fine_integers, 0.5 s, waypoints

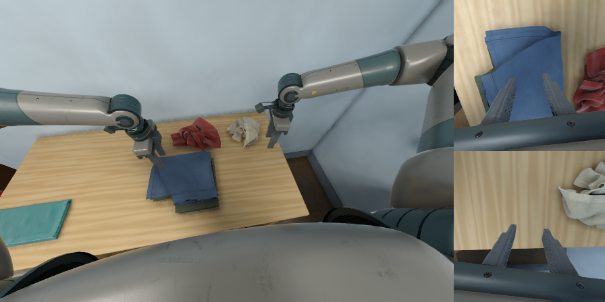R 494 -261 981, -1 0 -100, 99 -16 -1, 51. L 466 208 982, 0 0 -100, 100 1 0, 50. Base. Head -9 57. Camera 125 -11 1525, 53 -8 -84, -15 -99 0
49399,-26134,98067,-23908,-20294,37,5061,46619,20843,98171,22039,22371,-42,5033,0,0,0,-1515,10006

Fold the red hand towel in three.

55070,-16329,97140,-29061,-12013,22,5061,46614,20861,98166,22031,22362,-61,5033,2,2,-4,-1512,10004
